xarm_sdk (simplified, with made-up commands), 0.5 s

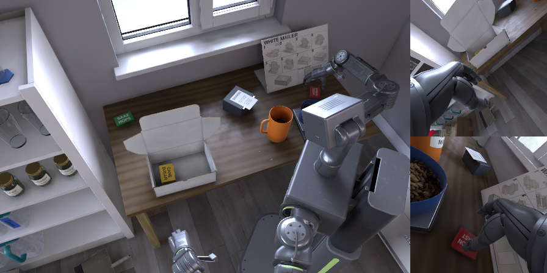R 175 -666 72, -2 3 -100, 97 23 -1, 73, tips 13 -4 104, 17 82 105, 3 82 105, -10 82 102, -23 83 89. L 374 319 166, 6 -6 -100, -70 70 -9, 44, tips 12 -11 105, 17 -67 105, 3 -68 105, -10 -68 102, -23 -70 91. Base. Camera 143 563 1261, 27 -50 -82, -90 -43 -3
right.set_servo_cartesian([175.0, -665.8, 72.4, -179.3, -2.0, 103.1])
right.set_gripper_position(770)
right.move_thumb(13.0, -3.6, 104.4)
right.move_index(17.5, 82.0, 105.4)
right.move_middle(3.0, 82.1, 105.3)
right.move_ring(-10.3, 82.2, 101.9)
right.move_little(-23.1, 82.5, 88.6)
left.set_servo_cartesian([373.6, 318.9, 166.2, -175.1, 0.0, -135.0])
left.set_gripper_position(460)
left.move_thumb(12.4, -11.2, 104.8)
left.move_index(17.5, -67.3, 105.4)
left.move_middle(3.2, -67.5, 105.1)
left.move_ring(-10.4, -67.7, 102.0)
left.move_little(-23.4, -69.5, 91.3)
base.move(0.0, 0.0, 0.0)

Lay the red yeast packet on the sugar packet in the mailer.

right.set_servo_cartesian([160.2, -688.0, 57.5, -180.2, 0.0, 104.6])
right.set_gripper_position(773)
right.move_thumb(13.1, -4.0, 104.4)
right.move_index(17.5, 81.5, 105.4)
right.move_middle(3.0, 81.9, 105.3)
right.move_ring(-10.3, 82.4, 101.8)
right.move_little(-23.2, 83.1, 88.3)
left.set_gripper_position(462)
left.move_thumb(12.5, -11.1, 104.8)
left.move_index(17.4, -67.1, 105.4)
left.move_middle(3.2, -68.0, 105.0)
left.move_ring(-10.4, -67.2, 101.9)
left.move_little(-23.4, -69.7, 91.3)
base.move(0.0, 0.2, 0.0)
